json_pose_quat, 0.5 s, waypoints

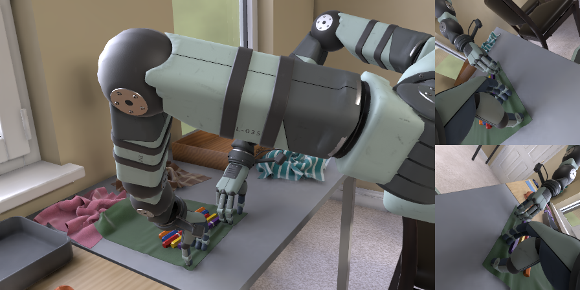R 481 -50 755, 2 4 -100, -3 100 4, 40, tips 13 13 105, 20 66 105, 5 65 105, -9 34 55. L 463 119 755, 0 -4 -100, -15 99 -4, 39, tips 12 -14 105, 18 -65 105, 3 -66 105, -11 -66 102. Base. Camera 13 657 1223, 55 -77 -33, -82 -57 -4
{"right": {"position": [0.481, -0.050, 0.755], "rotation": [0.009, -0.014, 1.000, 0.021], "gripper": 0.040, "thumb": [0.013, 0.013, 0.105], "index": [0.020, 0.066, 0.105], "middle": [0.005, 0.065, 0.105], "ring": [-0.009, 0.034, 0.055]}, "left": {"position": [0.463, 0.119, 0.755], "rotation": [0.003, 0.074, -0.997, 0.019], "gripper": 0.039, "thumb": [0.012, -0.014, 0.105], "index": [0.018, -0.065, 0.105], "middle": [0.003, -0.066, 0.105], "ring": [-0.011, -0.066, 0.102]}, "base": [0.000, 0.000, 0.000]}

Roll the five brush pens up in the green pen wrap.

{"right": {"position": [0.481, -0.050, 0.749], "rotation": [0.006, -0.011, 1.000, 0.019], "thumb": [0.013, 0.012, 0.105], "middle": [0.005, 0.066, 0.105]}, "left": {"position": [0.463, 0.118, 0.749], "thumb": [0.013, -0.013, 0.105], "middle": [0.003, -0.065, 0.105], "ring": [-0.010, -0.066, 0.102]}}
